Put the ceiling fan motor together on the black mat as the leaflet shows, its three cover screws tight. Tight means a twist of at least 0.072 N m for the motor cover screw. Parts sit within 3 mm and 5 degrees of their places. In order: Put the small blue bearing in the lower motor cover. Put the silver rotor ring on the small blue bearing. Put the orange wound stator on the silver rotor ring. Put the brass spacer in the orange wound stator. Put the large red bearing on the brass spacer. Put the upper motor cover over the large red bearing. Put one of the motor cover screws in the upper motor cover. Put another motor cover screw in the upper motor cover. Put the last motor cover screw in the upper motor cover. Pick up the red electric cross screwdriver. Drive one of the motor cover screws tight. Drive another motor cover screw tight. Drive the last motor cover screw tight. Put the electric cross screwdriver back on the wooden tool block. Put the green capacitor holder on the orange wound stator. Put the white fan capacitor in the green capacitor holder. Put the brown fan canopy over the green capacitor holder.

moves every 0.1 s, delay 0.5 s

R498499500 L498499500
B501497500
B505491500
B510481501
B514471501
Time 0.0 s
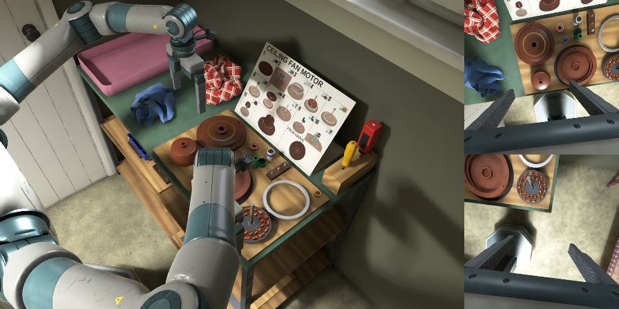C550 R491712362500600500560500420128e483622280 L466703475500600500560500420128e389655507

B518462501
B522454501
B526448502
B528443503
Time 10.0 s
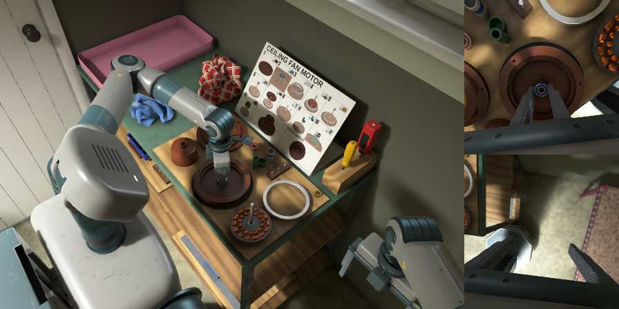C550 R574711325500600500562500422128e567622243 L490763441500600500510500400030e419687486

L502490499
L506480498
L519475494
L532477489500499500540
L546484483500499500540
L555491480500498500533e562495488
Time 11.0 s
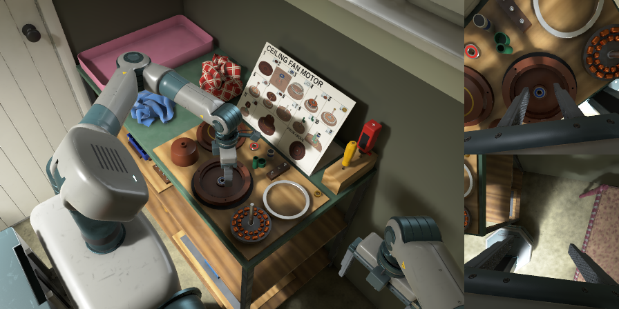C550 R573711325500600500562500422128e567622243 L497755439500600500510500401073e424684486

L558510480500498499500
L555512481
L544512485
L532511489501499499500
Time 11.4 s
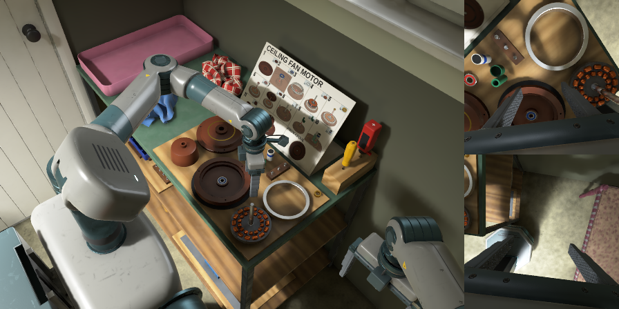C550 R574712325500600500562500422128e567622243 L517755432500600500512500401090e445683481

L517508494
hold
L501501499
hold
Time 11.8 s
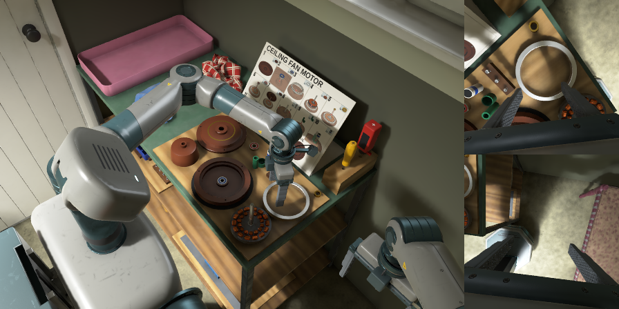C550 R574712325500600500562500422128e567622243 L537758425499600499513499401090e464685472

hold
hold
L499505500
L499511501
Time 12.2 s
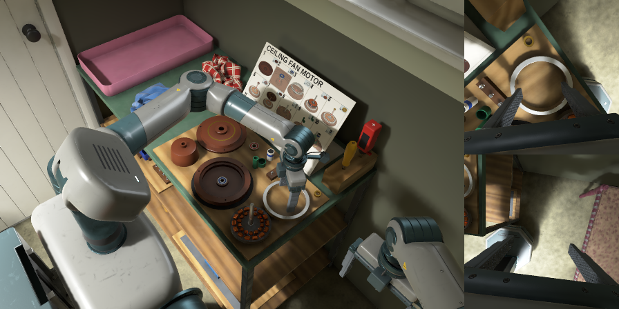C550 R574712325500600500562500422128e567622243 L543761423499600500514500401090e471687467

L498515501
L498514500
L498509500
L499504500500500499530
hold
